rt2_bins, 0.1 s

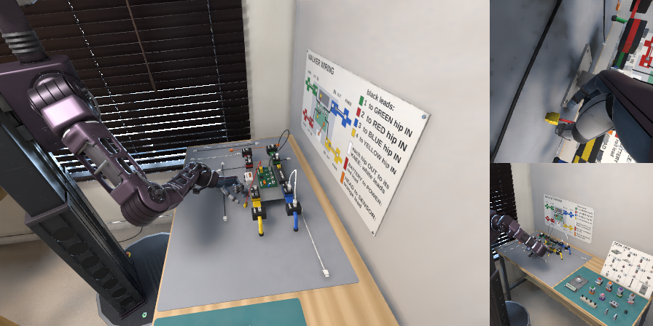R 434 -315 36, 19 -80 -58, 94 32 -14, 15, tips 12 20 105, 13 59 106, 5 36 62, -8 34 55, -18 32 50. Base. Camera 133 -836 646, 43 67 -60, 81 -59 -8

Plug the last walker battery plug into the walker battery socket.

0 129 125 125 128 127 126 208 128 128 128 128 128 128 128 128 128 128 128 128 128 128 128 128 128 128
